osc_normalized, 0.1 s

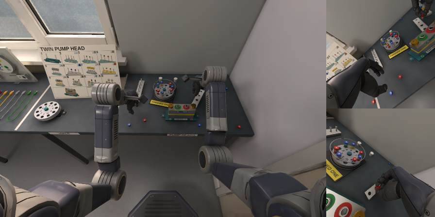R 627 -176 110, 1 0 -100, 100 -2 1, 2, tips 15 37 124, 24 54 126, 6 55 125, -10 41 61, -22 40 55. L 503 140 133, -1 1 -100, -99 13 1, 31, tips 15 -24 124, 24 -70 125, 6 -70 125, -10 -40 66, -22 -39 59. Base. Head 0 52. Camera 109 0 636, 61 0 -79, 0 -100 0

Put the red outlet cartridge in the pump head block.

[-0.112, 0.078, 0.057, 0.000, 0.000, 0.000, 1.00, 0.000, 0.000, 0.000, 0.000, 0.000, 0.000, 0.000, 0.000, 0.000, 0.000, 0.000, 0.000, 0.000, 0.000, 0.000, 0.000, 0.000, 0.000, 0.000, 0.000, 0.000, 0.35, 0.000, 0.000, 0.000, 0.000, 0.000, 0.000, 0.000, 0.000, 0.000, 0.000, 0.000, 0.000, 0.000, 0.000, 0.000, 0.000, 0.000, 0.000, 0.000, 0.000]
